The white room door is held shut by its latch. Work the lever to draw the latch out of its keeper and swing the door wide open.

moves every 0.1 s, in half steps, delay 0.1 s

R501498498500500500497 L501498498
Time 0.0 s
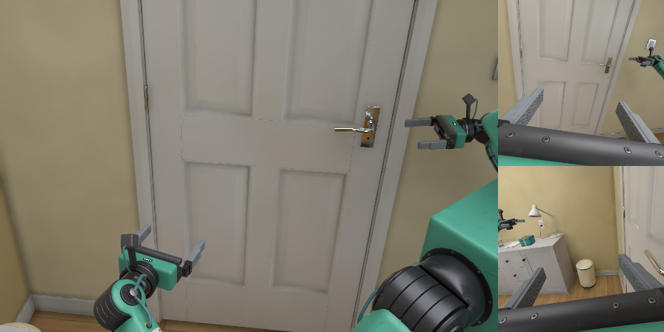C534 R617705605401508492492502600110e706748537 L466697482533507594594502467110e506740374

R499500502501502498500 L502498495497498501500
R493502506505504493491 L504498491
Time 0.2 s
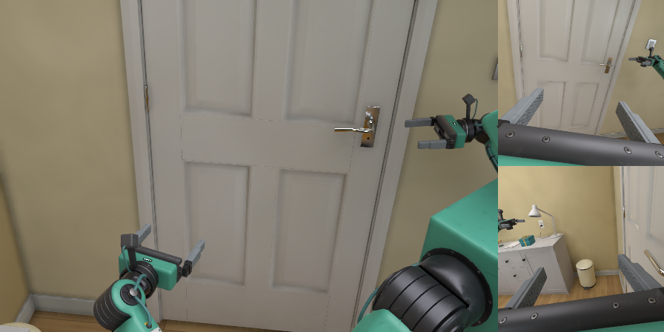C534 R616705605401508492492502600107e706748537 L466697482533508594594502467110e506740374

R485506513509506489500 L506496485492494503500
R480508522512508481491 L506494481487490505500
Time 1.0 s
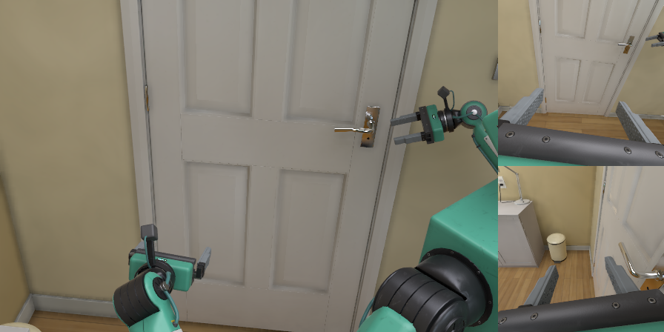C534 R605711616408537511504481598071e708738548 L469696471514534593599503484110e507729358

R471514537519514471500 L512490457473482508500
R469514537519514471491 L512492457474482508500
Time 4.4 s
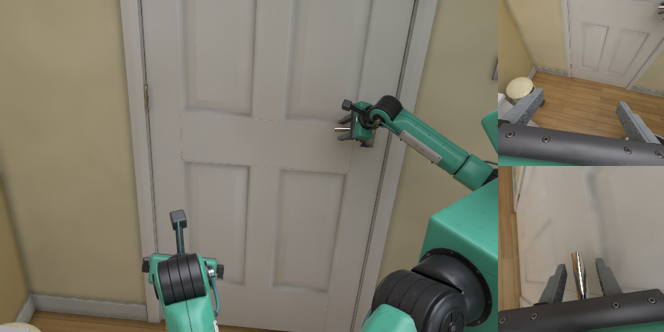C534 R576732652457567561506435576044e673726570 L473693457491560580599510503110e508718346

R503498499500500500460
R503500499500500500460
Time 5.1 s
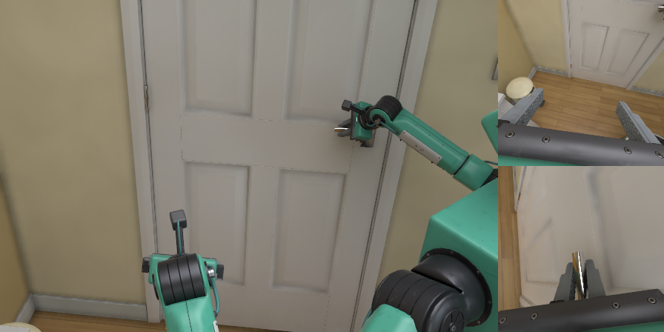C534 R576732651457567560505435576016e673726570 L473693457491560580599510503110e508718346

hold
R504500500499500497500
R504506500500500491500
R506514501500500480500
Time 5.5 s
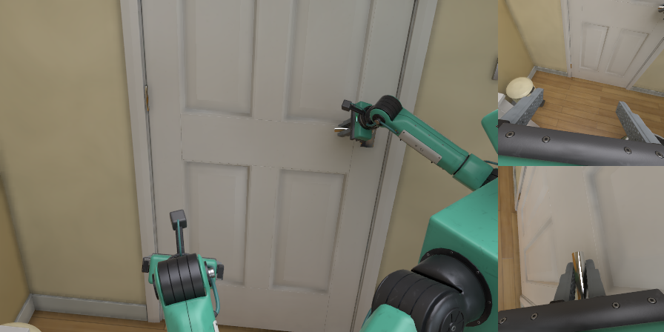C534 R576732651458567560505435576016e673725570 L473693457491560580599510503110e508718346

R509524500498500471500
R512532499494500465500
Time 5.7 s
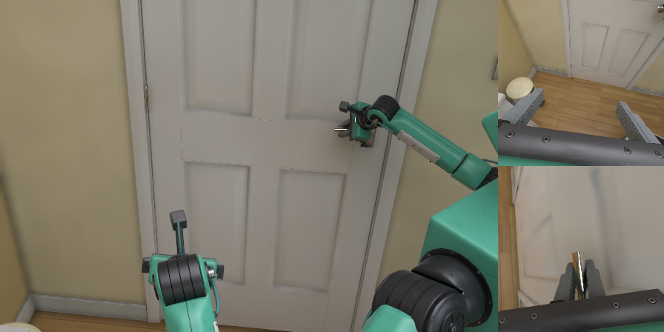C534 R576733651463570561501434575016e672725570 L473693457491560580599511503110e508717346

R514536497493498460500
R516536498493498460500e475462522
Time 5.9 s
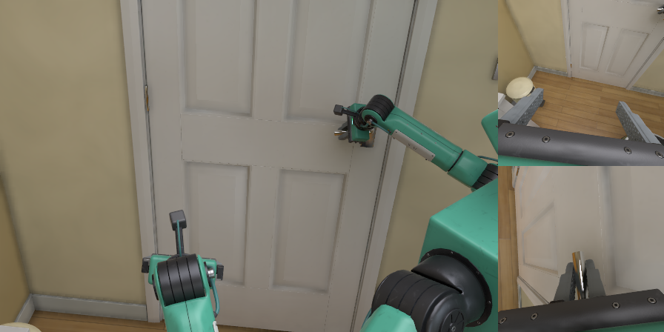C534 R577736651472574561494436576016e670723572 L472693457491560580599510503110e508717346

R519536497494498458500e480452526
R520536498492498457500e478452525
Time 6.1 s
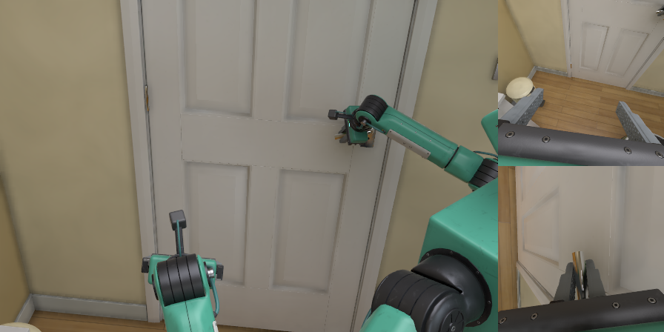C534 R578739651482578560485438577016e668720573 L472693457491560580599510503110e508717346

R523536497492498457500e473456523
R526534496492500459500e472458518
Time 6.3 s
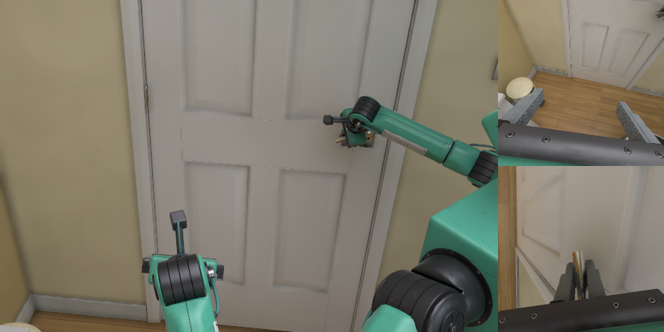C534 R580742651493580559477441577016e666715576 L473693457491560580599510503110e508717346

R528532497492500459500e471460516
R526528492494500465500e477464514
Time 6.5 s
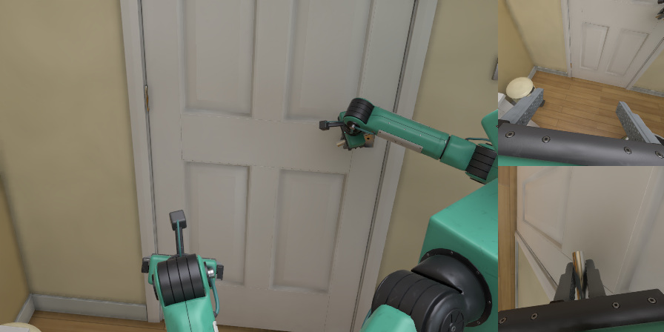C534 R582744651503581558470445578016e664710578 L472693457491560580599510503110e508717346

R521524483493500471500e480468511
R512518464493504482500e486478507
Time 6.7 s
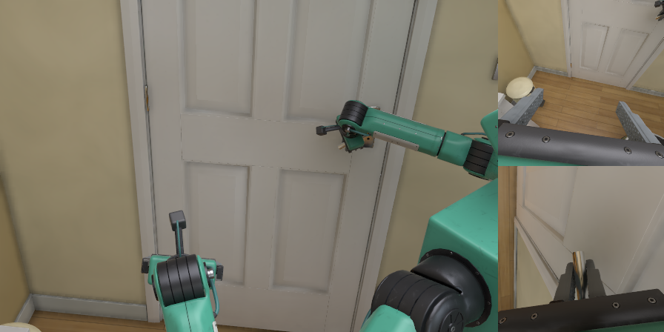C534 R583745650512581558465449578016e662707579 L472693457491560580599510503110e508718346

R502512444494508493500e495484507
R491506431496510505500e505488504
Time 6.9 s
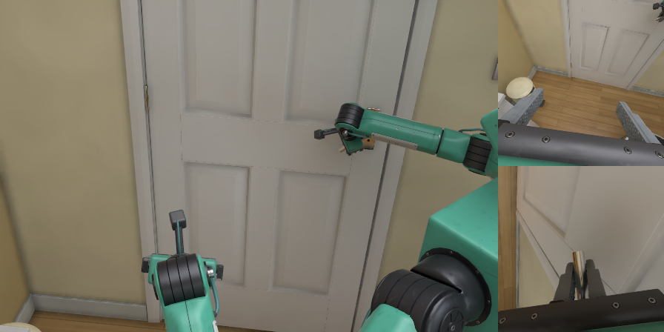C534 R583746647516580557465451579016e661704580 L472693457491560580599510503110e508717346

R482500427497512516500e511500500
R477494429500510526500
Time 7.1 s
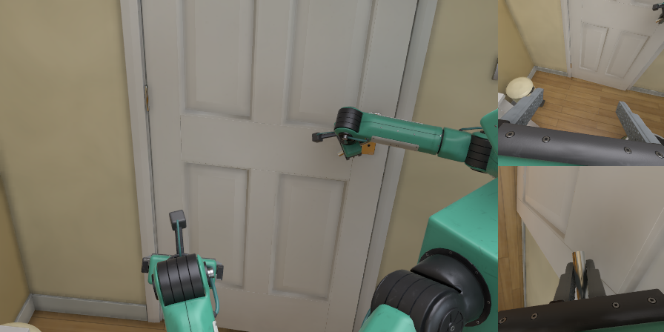C534 R581745639516581557471449581016e662702581 L472693457492560580599510503110e508718346

R473490432502510529500
R472486435504510530500
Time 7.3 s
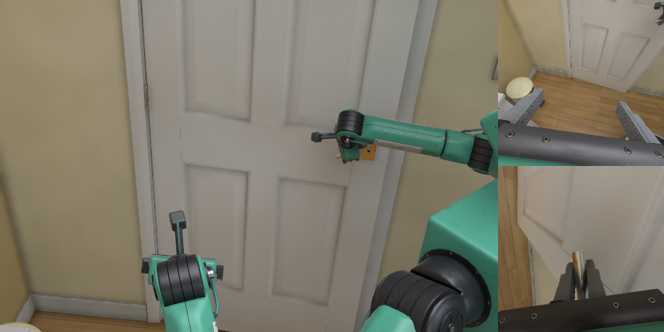C534 R578744632509581558480445581016e664703581 L472693457492560580599510503110e508718346

R470486434503510532500
R470484434505510533500
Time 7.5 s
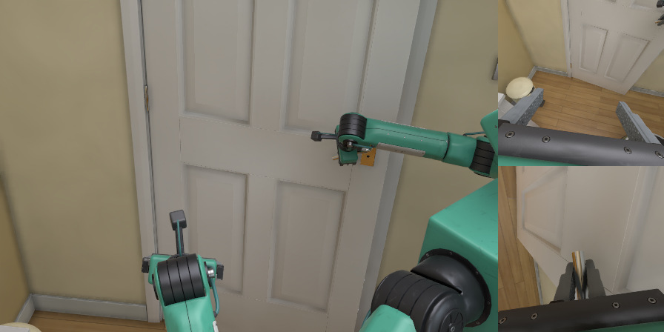C534 R574741626503580560491441580016e665705580 L472693457491560580599510503110e508718346

R470482434508508532500e504512495
R468480434508508532500e500498500
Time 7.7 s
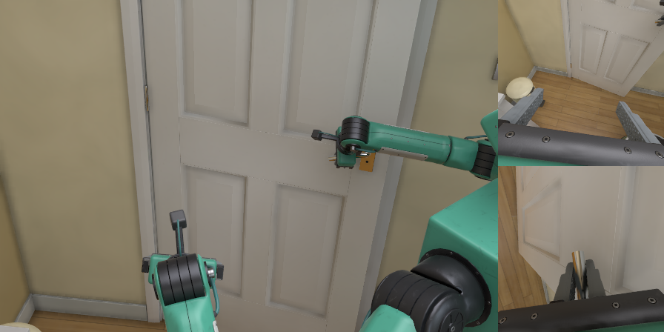C534 R571739620495578562502438578016e665707579 L472693457491560580599510503110e508718346

R469480436508508532500e496502498
R469480436509508530500e491496500
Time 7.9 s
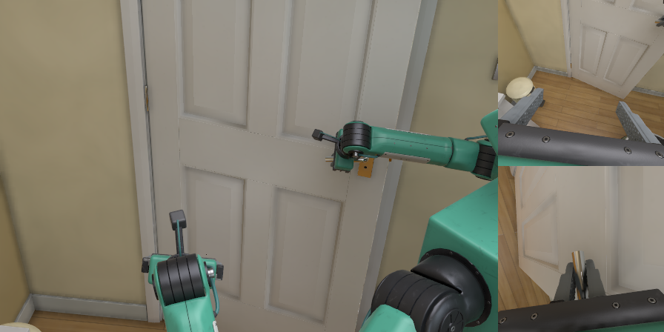C534 R567736613489575565513436576016e666707579 L472693457491560580599510503110e508718346

R472480440510508528500e487484505
R475484443508508521500e479476508
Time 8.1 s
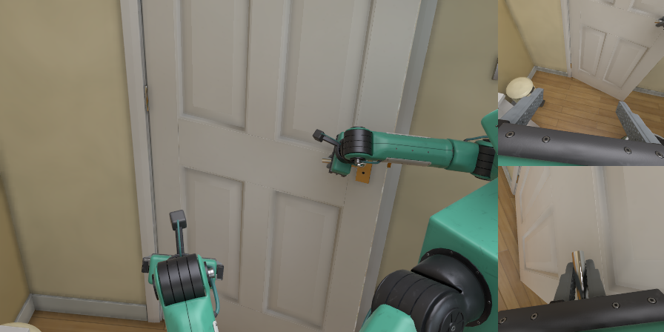C534 R563734607483571569523435572016e665707579 L472693457491560580599510503110e508718346

R477492448503506512500e470474509
R482496457501506507500e468472508
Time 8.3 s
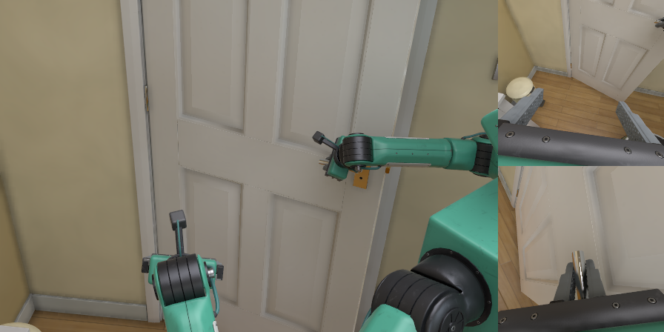C534 R560732602481567571529435570016e663705580 L472693457491560580599510503110e508718346

R487496466500506504500e469472506
R493496475e474476504
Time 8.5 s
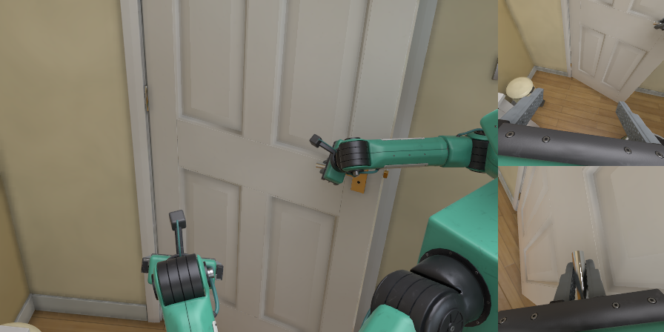C534 R558732598481567572532435569016e660702581 L472693457491560580599510503110e508718346

R496496483500504500500e481480505
R502496490e490490502
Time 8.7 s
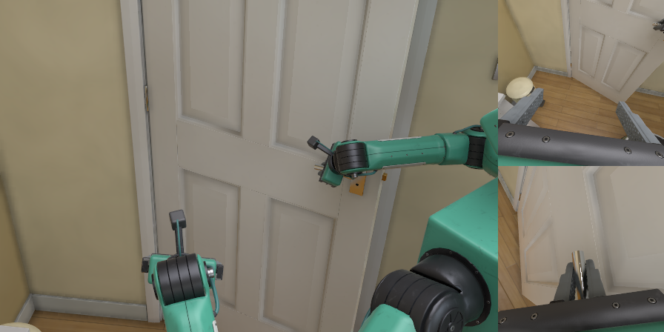C534 R557732596482567572533435569016e657699581 L472693457491560580599510503110e508717346

R504496495500502500530e496498500
Re497496501
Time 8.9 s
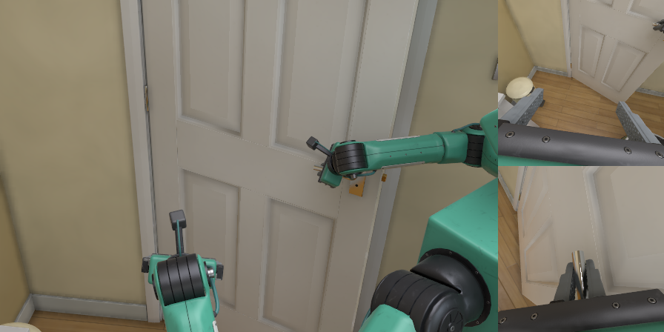C534 R557732595483567572533435568016e656698582 L472693457491560580599510503110e508718346

hold
hold
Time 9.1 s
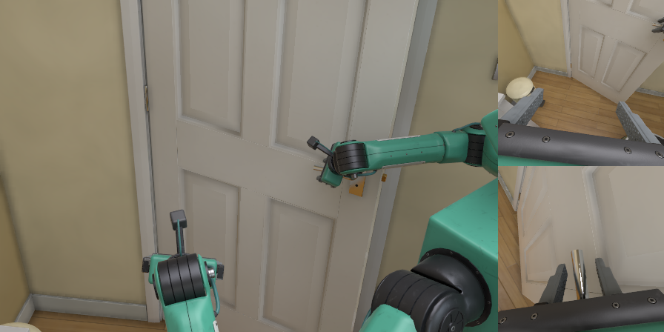C534 R557732595483567572534435568046e656698582 L473693457491560580599511503110e508718346

hold
hold
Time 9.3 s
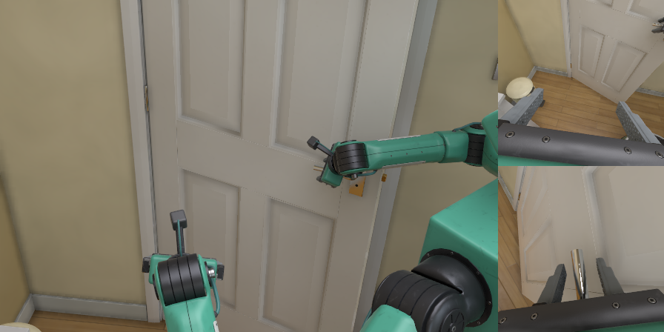C534 R557732595483567572534435568046e656697582 L473693457491560580599510503110e508718346

hold
hold
R505490489e497486503
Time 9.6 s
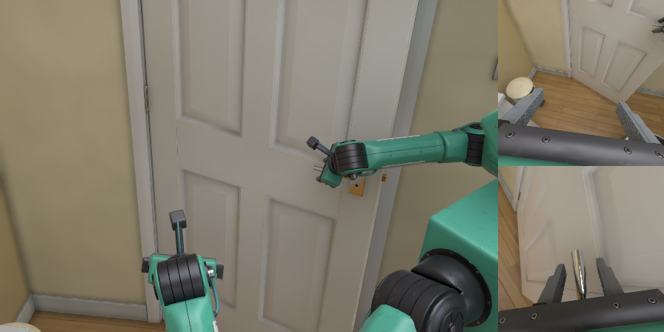C534 R557732595483567572534435568046e656698582 L472693457491560580599510503110e508718346

R510480478e500468509
R524468465497496503500e511446514
